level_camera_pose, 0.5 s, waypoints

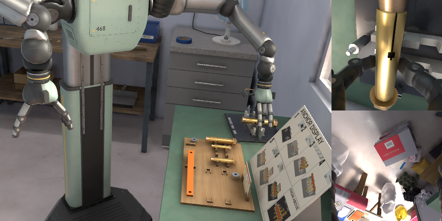R -316 540 936, 0 100 0, 82 0 57, 126, tips 0 -75 145, 23 74 147, 0 74 147, -23 74 147. L 474 715 1431, 1 97 -23, -3 24 97, 22, tips 0 21 144, 23 -81 144, 0 -19 146, -23 -78 145. Camera 788, 4 44 90, 100 -8 0
R421635484500600500582500557126t500500500i500500500m500500500r500500500 L618679608501597477497524597022t500500500i500500500m500500500r500500500

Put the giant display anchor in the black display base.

L619680608504597477497524597007t500479491m500532484
